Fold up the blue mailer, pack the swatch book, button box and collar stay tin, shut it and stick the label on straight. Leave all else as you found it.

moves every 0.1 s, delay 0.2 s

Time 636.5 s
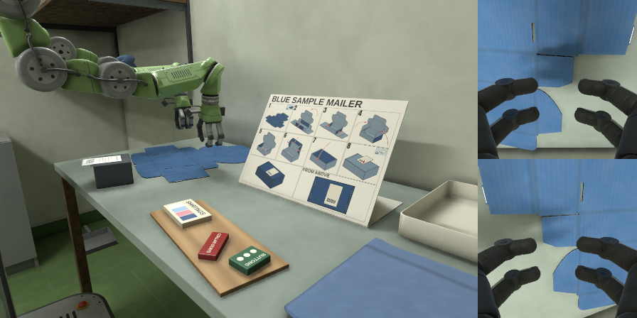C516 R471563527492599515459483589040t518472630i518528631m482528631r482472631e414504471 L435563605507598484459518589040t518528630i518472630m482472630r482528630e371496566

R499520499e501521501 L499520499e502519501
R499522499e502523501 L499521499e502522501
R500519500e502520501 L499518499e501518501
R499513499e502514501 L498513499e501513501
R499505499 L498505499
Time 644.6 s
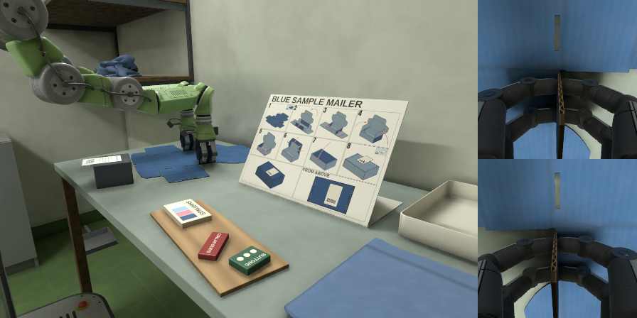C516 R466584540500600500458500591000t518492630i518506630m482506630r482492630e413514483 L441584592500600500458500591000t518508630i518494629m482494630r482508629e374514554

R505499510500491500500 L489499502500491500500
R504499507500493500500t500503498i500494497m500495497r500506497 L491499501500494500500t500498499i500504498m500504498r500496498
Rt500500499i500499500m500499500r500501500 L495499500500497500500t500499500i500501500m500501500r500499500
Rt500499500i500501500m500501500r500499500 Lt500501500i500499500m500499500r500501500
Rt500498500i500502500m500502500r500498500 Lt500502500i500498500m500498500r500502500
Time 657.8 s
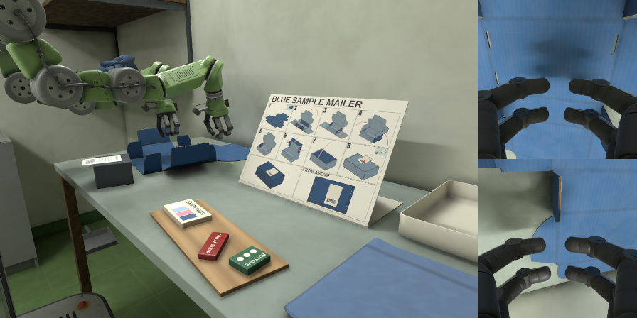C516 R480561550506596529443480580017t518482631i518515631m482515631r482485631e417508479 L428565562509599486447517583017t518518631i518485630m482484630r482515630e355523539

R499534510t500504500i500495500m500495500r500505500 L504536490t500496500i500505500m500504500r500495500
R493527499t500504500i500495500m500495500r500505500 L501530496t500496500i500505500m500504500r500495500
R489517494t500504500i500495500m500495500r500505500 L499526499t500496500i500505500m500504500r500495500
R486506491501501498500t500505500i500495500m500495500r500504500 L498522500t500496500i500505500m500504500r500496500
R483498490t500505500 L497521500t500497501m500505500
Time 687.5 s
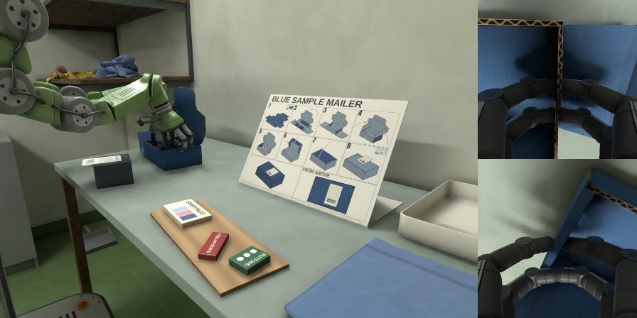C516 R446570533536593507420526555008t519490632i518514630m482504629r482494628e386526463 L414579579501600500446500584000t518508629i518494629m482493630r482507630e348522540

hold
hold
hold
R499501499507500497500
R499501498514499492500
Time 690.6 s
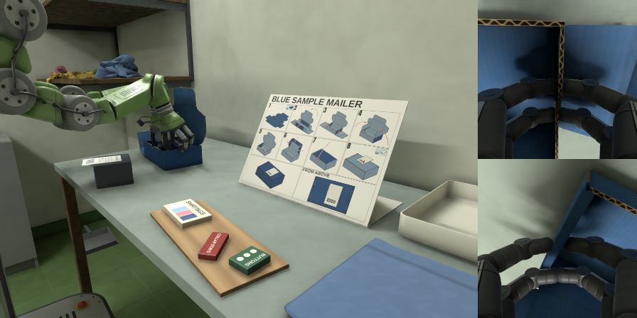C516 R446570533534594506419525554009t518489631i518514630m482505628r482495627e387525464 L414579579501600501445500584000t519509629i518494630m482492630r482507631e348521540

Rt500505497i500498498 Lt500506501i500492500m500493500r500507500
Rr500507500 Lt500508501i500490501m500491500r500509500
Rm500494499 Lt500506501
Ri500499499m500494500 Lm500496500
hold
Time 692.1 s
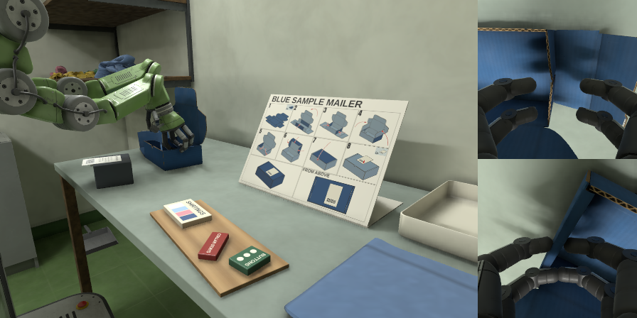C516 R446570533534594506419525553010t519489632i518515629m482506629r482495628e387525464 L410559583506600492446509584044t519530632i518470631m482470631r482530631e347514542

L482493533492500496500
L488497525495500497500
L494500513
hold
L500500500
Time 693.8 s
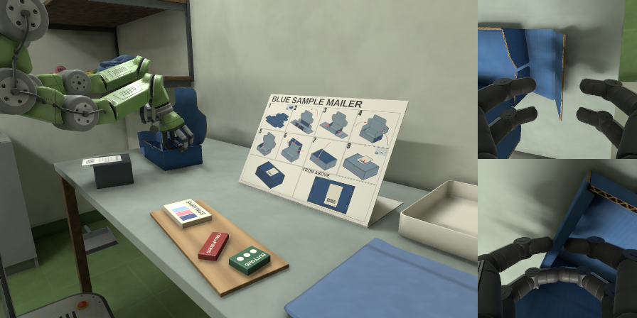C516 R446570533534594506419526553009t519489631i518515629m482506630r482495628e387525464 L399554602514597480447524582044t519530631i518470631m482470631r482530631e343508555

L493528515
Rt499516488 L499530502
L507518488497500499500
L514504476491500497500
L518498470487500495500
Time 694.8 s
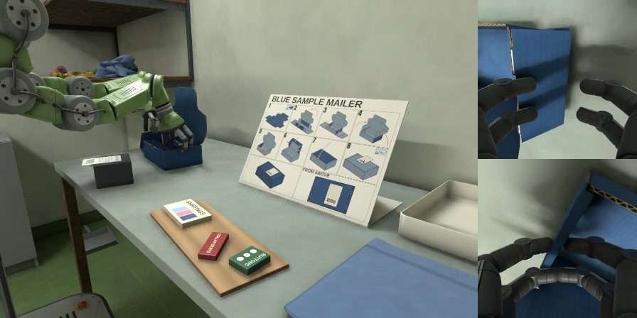C516 R446570533534594506420526554009t518489632i518514629m482505629r482495628e387525464 L406566593520590462449543574044t519530631i518470631m482470630r482530631e345514557

L516506473495500497500m500499501e501507490
L513508476
L512513479
L509517483t500504507i500503500m500503500r500497500
L506511492502500500500t500497501i500505500m500502500r500495500
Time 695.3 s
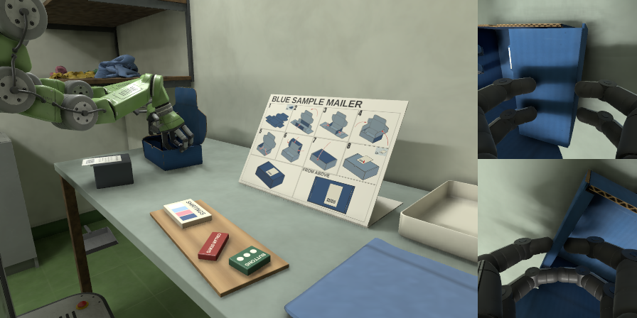C516 R446570533534594506420526554009t518489632i518514629m482505629r482495629e387525464 L415567579525585454452552570040t518527628i518470631m482469631r482530631e346517553

L503509498505500500500t500496499i500506498m500506498r500494498
L501510499509500499500m500506498
L500511499512499498500
L500509499514499497500r500498500
L499508500516499497500
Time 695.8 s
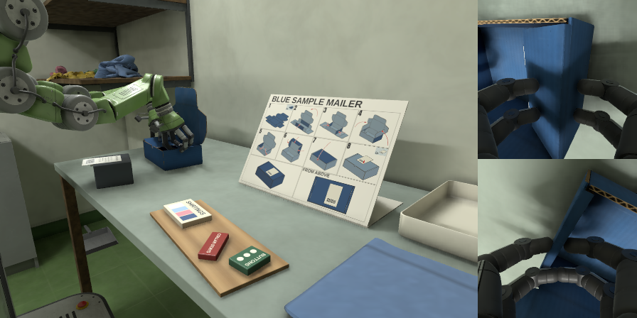C516 R446570533534594506420526554009t518489632i518514629m482505629r482495629e387525464 L417573576526589462452546575037t519527630i518474629m482474629r482526629e345521549

L499507501517499498500
L499505502518498499500t500497500i500504500m500503500r500496500
L499505502519497500500
L499505503519496500500t500497500i500504500m500503500
L499504504518496500500t500497500i500504500m500503500r500497500
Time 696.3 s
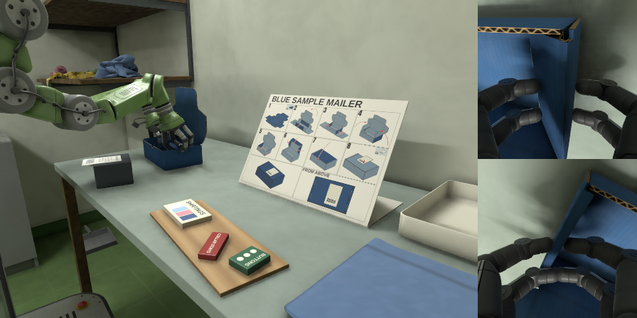C516 R446570533534594506420526554009t518489632i518514629m482505629r482495629e387525464 L416577577528595492450522584033t519525630i518476629m482476629r482523629e338527538

L499503503514497500500t500497499i500505499m500503499r500497499
Lt500496499i500506499m500504499r500496499
Lt500496499i500508499m500505499r500495499
R500500501500500500500 L500500501r500496499
Lt500497499i500509498m500504499r500496499
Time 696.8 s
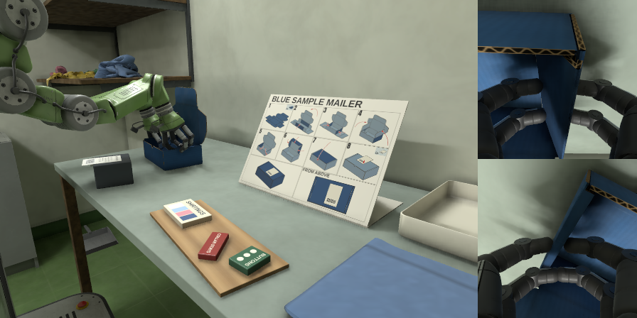C516 R446570533534594507420526554009t518489632i518514629m482505629r482495629e387525464 L416578578528595515446503584026t519520629i518478629m482481628r482519628e334531531

R501501500 L500500500t500497499i500509497m500503499r500495498
Li500509497m500504499r500494498
Lt500496498i500510496m500504498r500493497
Lm500505498
R500502499499500501500 Lt500496498i500511495r500492496
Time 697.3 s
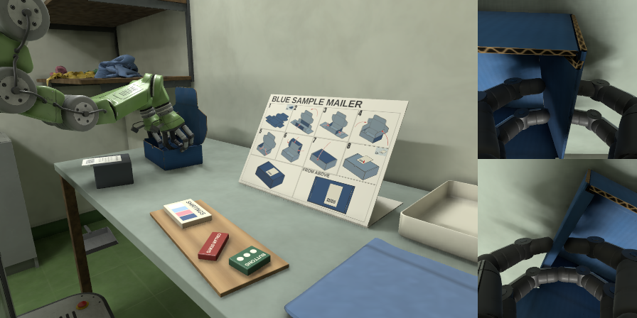C516 R446570534535594507420526554009t518490632i518515629m482505630r482495629e387525464 L416578579527595515446503584022t518518629i518480630m482485628r482517629e333531531

R500506497498500502500 L499501500502500500500t500495498m500506497r500491496
R499510496497500503500 L498502501505499499500i500512494
L498502502508498499500t500495498i500512494m500507497r500491496
L498502502509498499500i500513493m500508496r500491495
Lt500496498m500509495r500491495
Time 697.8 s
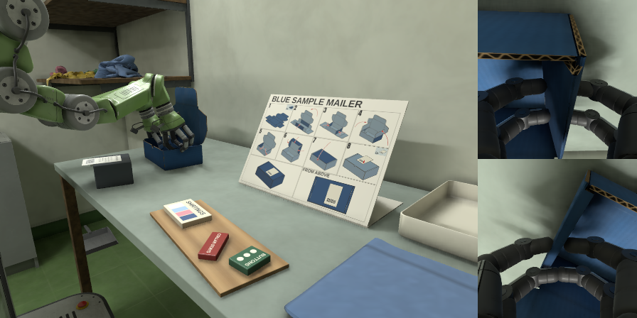C516 R446570534534594506420525554009t518490632i518515629m482505629r482495629e387525464 L416578579528594519445499583018t518516628i518482629m482485628r482515628e332531530

Lt500496499i500513494r500491495
L500501501501500500500i500513494m500509495r500490495
Lt500495499m500510495r500489494
Lt500495498i500513493m500510494
Li500514492m500511494r500488493
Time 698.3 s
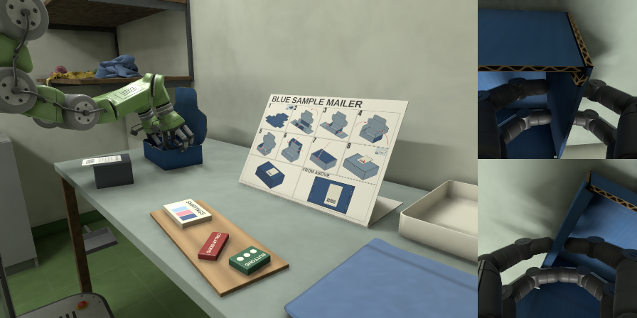C516 R446570534534594506420525554009t518490632i518515629m482505629r482495629e387525464 L415578580528593526443494582014t518514627i518484628m482487627r482514628e331532528

Lt500495498i500515492m500511493r500488493
Li500515491m500512492r500487492
L500500500t500494498i500516491m500513492
Lr500486492
hold
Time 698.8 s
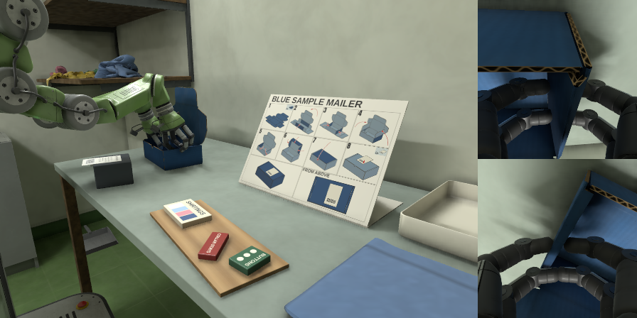C516 R446570534534594506420525554009t518490632i518515629m482505629r482495629e387525464 L415579580528593526443494582012t518514627i518485628m482487627r482513627e331532528

hold
Lt500497499i500509495m500508496r500492496
Lt500499500i500501500m500501500r500499500
Lt500501500i500499500m500499500r500501500
Lt500502500i500498500m500498500r500502500
Lt500503500i500498500m500498500r500502500
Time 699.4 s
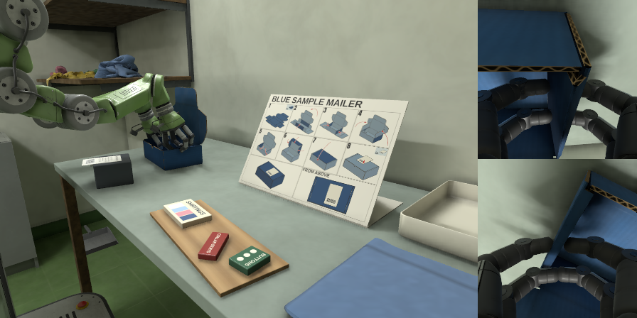C516 R446570534534594506420525554009t518490632i518515629m482505629r482495629e387525464 L415578580528593526443494582013t518514627i518485629m482487628r482514628e331532528

Lt500503501i500498500m500497500r500502500
Lt500502500r500502500
hold
hold
hold
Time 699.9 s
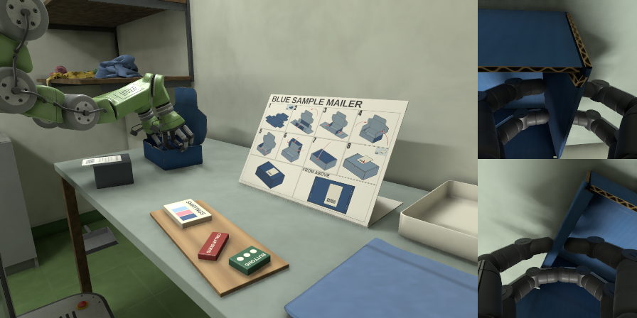C516 R446570534534594506420525554009t518490632i518515629m482505629r482495629e387525464 L415578580528592526443494582021t518517627i518481629m482484628r482517628e331532528

L500497500504499498500i500501499
L501489501511497493500
L502483500515498488500
L501482499517501485500
L500485498516507485500i500502499
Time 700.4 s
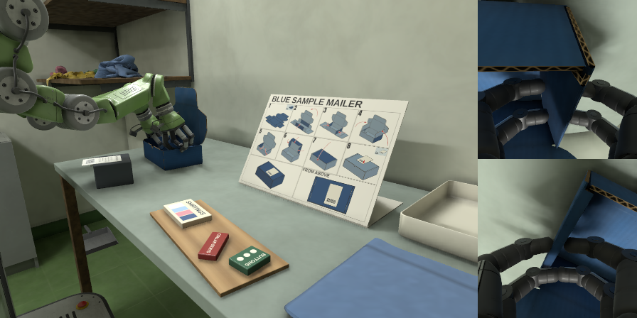C516 R446570534534594506420525554009t518490632i518515629m482505629r482495629e387525464 L416575580533587536441489580022t518518627i518480629m482483628r482517628e328534526

L500489498511515487500
L500494498506518491500i500503499
L500497499503515496500
L501499499501512499500
L501501499501511500500i500504499
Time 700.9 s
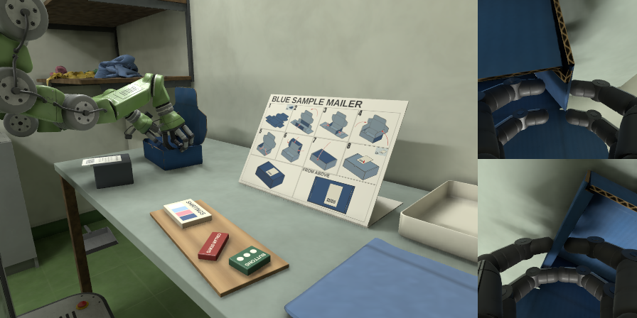C516 R446570534534594506420525554009t518490632i518515629m482505629r482495629e387525464 L417568580558569543455484588022t518518627i518480628m482483628r482517628e313538519

L500502499500510500500
L500501499500509500500t500502504i500499502m500500503r500500503
L500500500500506500500i500498502m500502503r500498503
L500500500500503500500i500497502
Lm500504501r500495501
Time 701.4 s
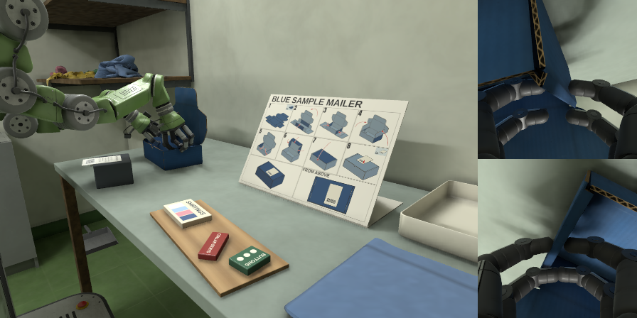C516 R446570534534594506420525554009t518490632i518515629m482505629r482495629e387525464 L417568579565568533471483594023t518519629i518480629m482483629r482518629e312539518

Lm500505500r500495500
Lm500505500r500494500
Lm500505500r500494500
Lm500505500r500494500
Lm500505500r500494500
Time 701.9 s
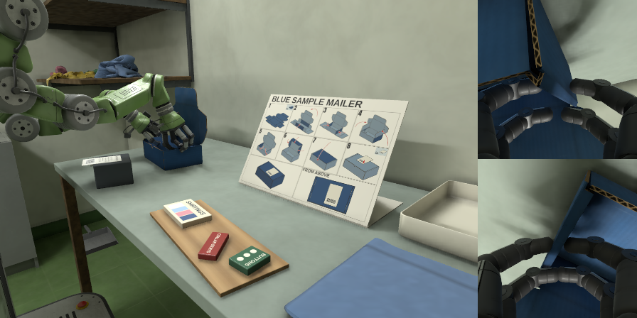C516 R446570534534594506420525554009t518490632i518515629m482505629r482495629e387525464 L417568579566568532472483595026t518520631i518477631m482489631r482511631e313542519

Lm500505500
Lt500495498i500505498m500504497r500495497
Lt500489494i500514493m500512491r500488490
Lt500485492i500522488m500519485r500481484
Li500519490m500517487r500482486
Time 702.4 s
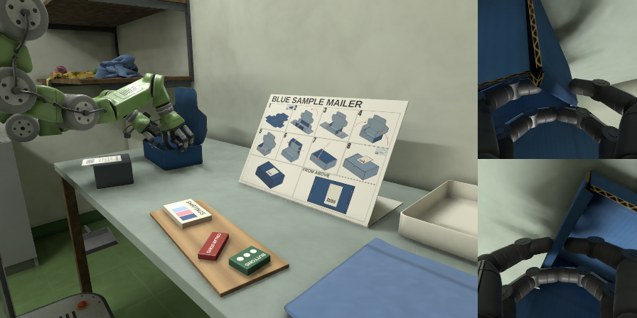C516 R446570534534594506420525554009t518490632i518515629m482505629r482495629e387525464 L417568579566569531472483595024t518518630i518478630m482493630r482506631e313542519

R500510497498500503500 Lt500491496i500509497m500514492r500485491
Li500509497
L501501499500500501500t500490494i500511495m500516490r500483489
L502503499500500507500t500489493i500514493m500518488r500481487
L502505499499501513500t500487492i500516491m500520486r500479485
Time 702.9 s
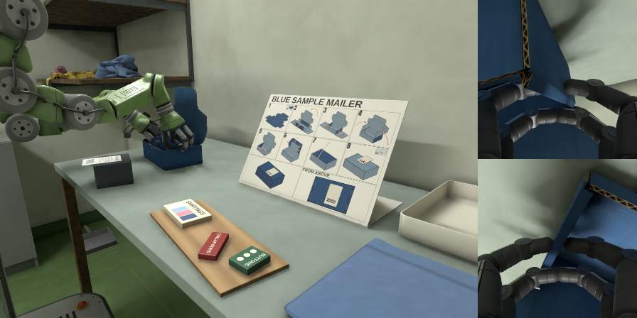C516 R446570534533594506419525554009t518490632i518514629m482506629r482495629e387525464 L417568579566568532472483595012t519513630i518485628m482494629r482505630e313542519

L502506499499501516500t500487491i500517490m500521485r500479484
L502508499499500516500t500485492i500519490m500523485r500477484
L502509499499500516500
L502510499498500517500m500523484r500477483
L502513499498500517500t499486492i500519489
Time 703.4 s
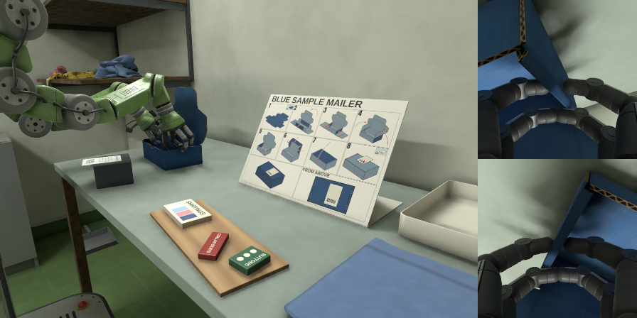C516 R446570533533594506419525554009t518489632i518514629m482506629r482495629e387525464 L417569579548582530476479595011t519512629i518485629m482494630r482504630e321539524

L502516499498501517500t499486491i500519487
L502520499497501518500i500520485
L501523499497500518500
L501523500497500513500
L500523500t500485488i500516488r500477485
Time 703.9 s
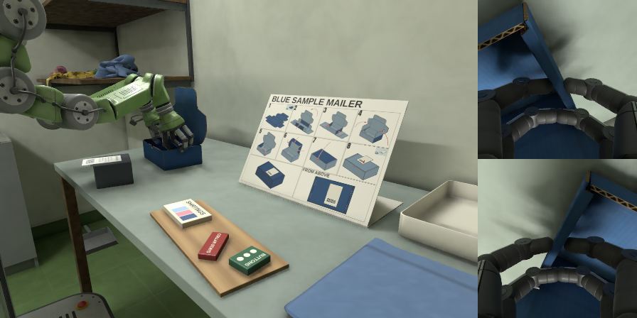C516 R446570533533594506420525554009t518490632i518515629m482505629r482495629e387525465 L417570579524592529482475595008t519512632i518488629m482494629r482504629e335534529

hold
hold
R500506498498499501500t500513490i500486491m500482489r500518489 L499511500498500502500t499488491i500511492m500518490r500482490
R500502499499500500500t500510492i500490494m500485492r500515493 L499502500500500500500t499491493i500508494m500515493r500485493
R502500500502499499500t500508494i500492496m500488495r500512495 L502500501500501497500t499493495i500505496m500512495r500488495
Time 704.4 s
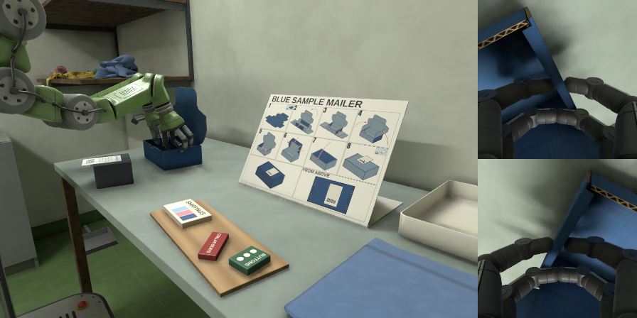C516 R446570533533594506420525554009t518490632i518515629m482505629r482495629e387525465 L417570579520593530484473595008t520513631i518489629m482494629r482504629e338532530

R504500501505498497500t500507495i500495497m500490496r500510496 L504499502500502493500t499494496i500503498m500510496r500490496
R505500502508497494500t500506496i500496498m500491496r500508497 L505499502500502490500t499495496i500501498m500509496r500492496
R506499503509497493500t500505497i500497499m500492496r500507497 L506498503501502489500t500496497i500500499m500508496r500492496
R506498504509497493500t500504497i500498500m500493496 L506498503501503489500t500497498m500507497r500493496
R505498504508497494500t500503498i500499500m500495497r500505497 L506498502501503491500t500498498i500500501m500505497r500495497
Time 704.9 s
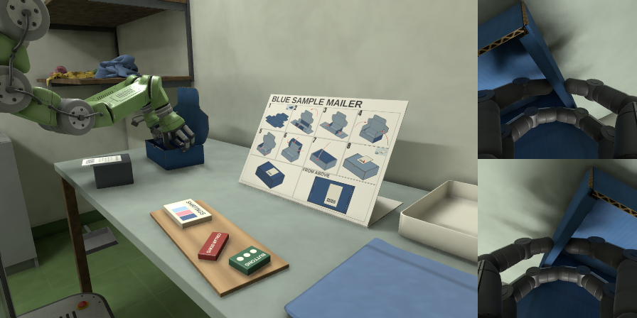C516 R448570534539591516420525554009t519490632i518515629m482506631r482495631e385527460 L420570580532590531484473595010t518513631i518487628m482494631r482505631e333535529

R503499502505498496500t500501499m500498499r500502499 L503499500501502494500t500499500i500501500m500502499r500498499
Rt500499500i500501500m500500499r500499500 Lt500501500i500500501m500500499r500500499
Rt500499500m500501500r500499500 Lt500501500i500499500m500499500r500501500
Rt500498500i500503500m500502500r500498500 Lt500502500i500498500m500498500r500502500
R499499500t500498500i500503500m500502500r500498500 Lt500502500i500497500m500498500r500502500
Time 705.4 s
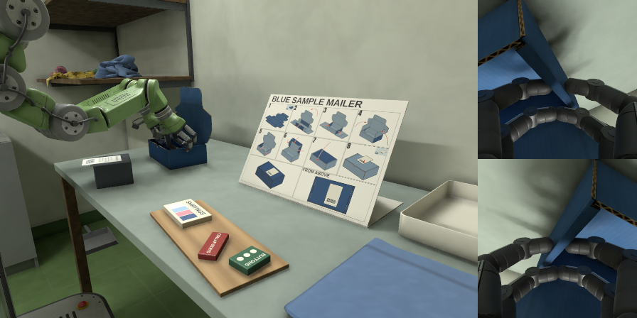C516 R450569536544586525419525554011t519488632i518515629m482507632r482494632e383530456 L422569581543585531484474595011t519514631i518487629m482493631r482506632e329537527

Rt500494499i500506500m500507499r500493499 Lt500505500i500493500m500493499r500506499
Rt500490500i500510501m500512499r500487499 Lt500509499i500490501m500488499r500514499
Rt500492499i500508501 Lt500507499i500493501r500512499
Rt500497499i500504501 Lt500501499i500497501
Ri500499501 Li500501501
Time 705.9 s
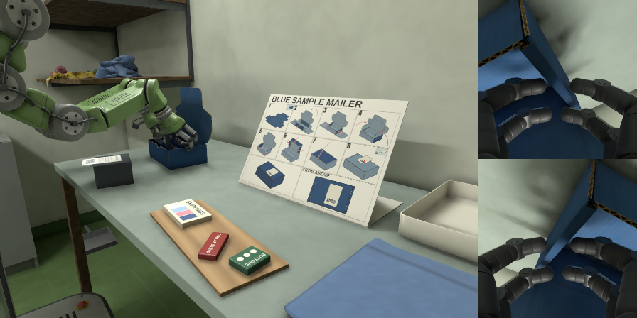C516 R450569536544586526420525554027t519480632i518523630m482516631r482485631e383530456 L422569581543585531484474595027t519522631i518479629m482484630r482515631e329537527

Ri500497501 Lt500497500i500502501
R500498499t500499500i500499500m500503500r500497500 L499498500t500501500i500500501m500498500r500503500
R500488499t500493501i500505500m500508500r500492500 L499488500t500507500i500494500m500492500r500508500
R499477500t500493500i500504500 L499477500t500502500i500498500m500497500r500503500
R499469500 L499469499t500506500i500493500m500493500r500506500
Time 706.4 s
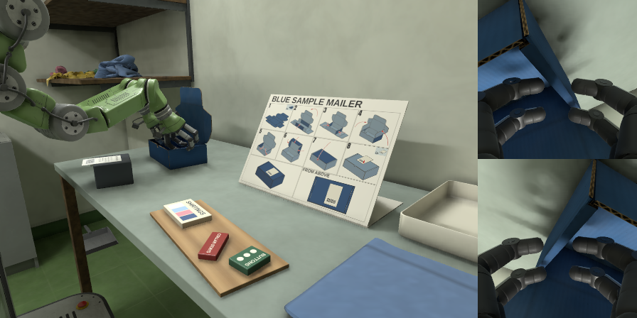C516 R450568536544586525420525554029t519478630i518524631m482522631r482479631e383530456 L422568581543585531484474595027t519522631i518478631m482479630r482521631e329537527

R500469497500501501500i500501500 L498469497499497501500t500508503i500490504m500490504r500510504
R505479482499503504500 L494479486495485500500t500512508i500488509m500488509r500515511
R511492466497505507500 L490492473491472499500t500516515i500486514m500486514r500516514
R514497456497507509500 L488498467489466500500t500519513i500483512m500483512r500517511
R515497452497508510500 L487499466488465500500i500486507m500486507r500513506
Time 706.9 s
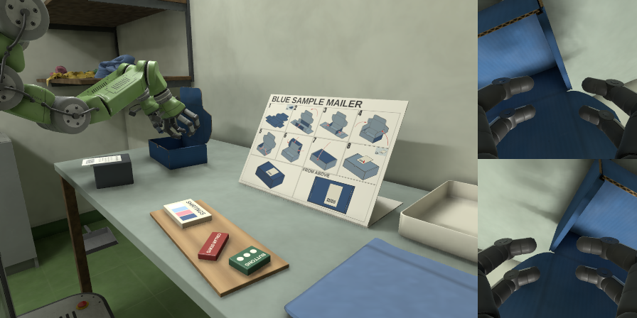C516 R452555531541588523420523556040t519472630i518528631m482528631r482472631e384525457 L420555577539586533469479593054t519535636i518465637m482465637r482537638e332534528

R516498452496508511500 L487499466488465499500t500508502i500491503
R516498453496507511500 L486500467489465500500
R518498454497507509500e513495496 L486500468488465500500
R520498454497507508500e517499497 L486500468488464500500
R522498455497506508500 L487499468488464500500
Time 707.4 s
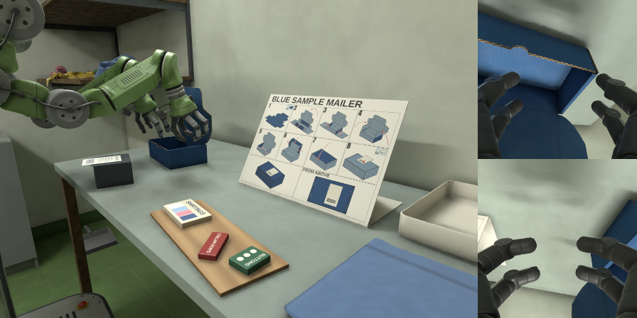C516 R461554506526596513425512565040t519472630i518528631m482528631r482472631e387521453 L413555559519592533418497556088t519552647i518448647m482449646r482552647e334532524

R524498456497505507500 L487499468488465499500
R525499457497505506500 L486500468488465499500
R525498457497505506500 L485500468488465500500
R525497457497505506500 L485500468488465500500
R525497457497505506500 L485500469488465500500
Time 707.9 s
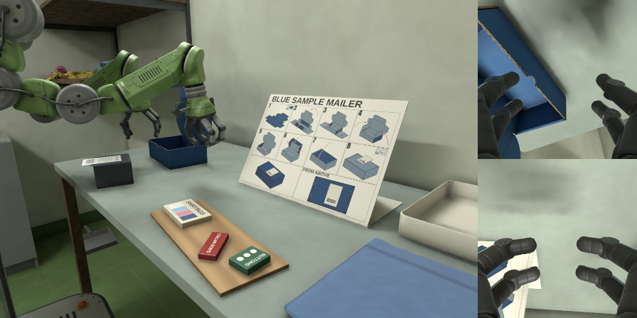C516 R475554482514599506431505573040t519472630i518528631m482528631r482472631e398517451 L407554541504598519400506493088t519552647i518448647m482449646r482552647e335527522

R524498458497505506500 L486500472488468500500
R523498460497505506500 L487499476490473499500
R520498466497504504500 L492499486494484500500
R515498474498503503500 L496500495
R507499487
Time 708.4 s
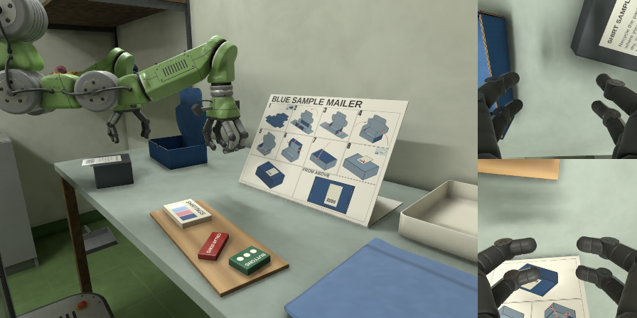C516 R490553459501600501438500578040t519472630i518528631m482528631r482472631e413510447 L401554525501600501421501439088t519552647i518448647m482449646r482552647e329520520

R501498497499501500500 L499500501500500500500
hold
hold
hold
hold
